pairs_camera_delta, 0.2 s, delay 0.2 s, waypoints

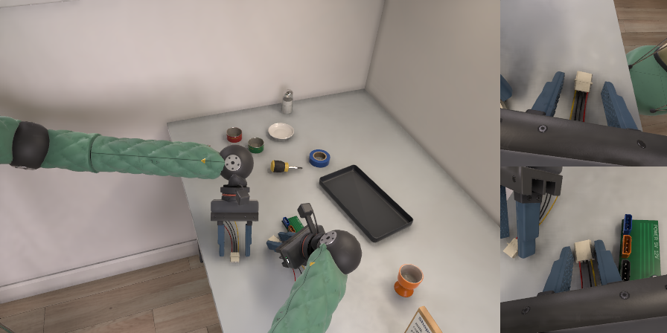R 66 181 970, -53 5 85, 75 -44 49, 29. L -36 200 947, 0 100 -1, -100 0 -1, 50. Camera 804, 1 -74 -68

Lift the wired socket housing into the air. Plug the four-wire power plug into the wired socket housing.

R: position x=-1 y=+0 z=+0 rotation rx=-0.1 ry=+0.1 rz=-0.1 grip=-29 | L: position x=+0 y=+0 z=+0 rotation rx=-0.4 ry=-0.3 rz=-0.4 grip=-50
